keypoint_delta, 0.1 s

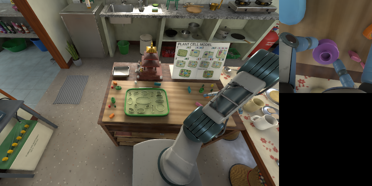R 572 681 413, 0 100 0, 59 0 81, 49, tips 0 -32 157, 116 0 145, 0 36 158, -116 0 145. Base. Camera 742, 0 80 60, 100 0 0

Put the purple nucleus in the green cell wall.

R453479499508499512490500488t500504499i496500503m500495498r504500503 B500500500
